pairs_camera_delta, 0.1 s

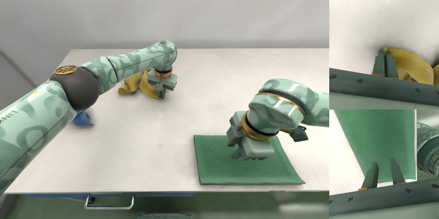R 203 120 409, 0 62 78, 1 78 -62, 26. L -14 -64 629, -6 60 80, -93 -32 18, 4. Base. Head 0 52. Camera 1271, 0 -62 -79

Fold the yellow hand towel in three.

R: position x=+0 y=+0 z=+0 grip=+1 | L: position x=+0 y=+3 z=-2 rotation rx=-0.4 ry=+0.5 rz=-0.4 grip=-4 | base forward=+0 left=+0 turn_left=+0.0 | head pan=-0.1 tilt=+0.0
